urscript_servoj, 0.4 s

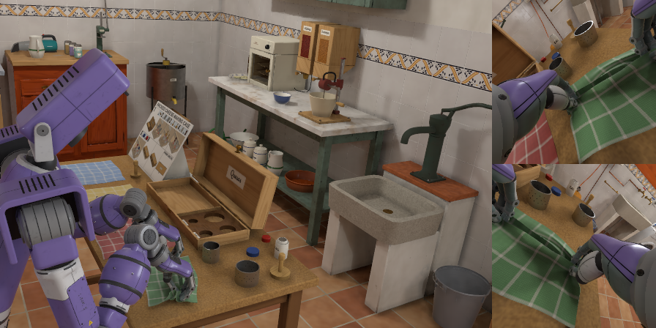R joints 35 12 -33 131 -12 -105 42, 415 -88 15, -1 0 -100, 98 -22 -1, 0, tips 18 49 119, 22 62 124, 4 59 124, -12 58 121. L joints 43 22 -31 125 13 -91 27, 455 87 15, -1 0 -100, -97 23 1, 0, tips 16 -57 121, 20 -70 125, 4 -66 125, -13 -63 122. Torso joints 412. Base. Camera -67 -1202 877, 49 80 -35, 87 -49 8
servoj([0.6161, 0.2135, -0.5806, 2.2838, -0.2115, -1.8317, 0.7406]) # right
rq_move(255) # right
set_thumb([0.018, 0.049, 0.119]) # right
set_index([0.022, 0.062, 0.124]) # right
set_middle([0.004, 0.059, 0.124]) # right
set_ring([-0.012, 0.058, 0.121]) # right
servoj([0.7431, 0.3907, -0.5326, 2.1825, 0.2342, -1.5853, 0.4681]) # left
rq_move(255) # left
set_thumb([0.016, -0.057, 0.121]) # left
set_index([0.020, -0.070, 0.125]) # left
set_middle([0.004, -0.066, 0.125]) # left
set_ring([-0.013, -0.063, 0.122]) # left
set_torso([0.412])
set_base([0.000, 0.000, 0.0000])

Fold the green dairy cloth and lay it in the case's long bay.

servoj([0.6633, 0.1968, -0.5736, 2.3173, -0.2010, -1.9005, 0.7047]) # right
set_thumb([0.019, 0.066, 0.110]) # right
set_index([0.021, 0.045, 0.118]) # right
set_middle([0.004, 0.053, 0.121]) # right
servoj([0.7789, 0.3765, -0.5220, 2.2269, 0.2362, -1.6667, 0.4859]) # left
set_thumb([0.019, -0.079, 0.108]) # left
set_index([0.020, -0.050, 0.119]) # left
set_middle([0.004, -0.058, 0.122]) # left
set_base([0.000, 0.000, 0.0001])
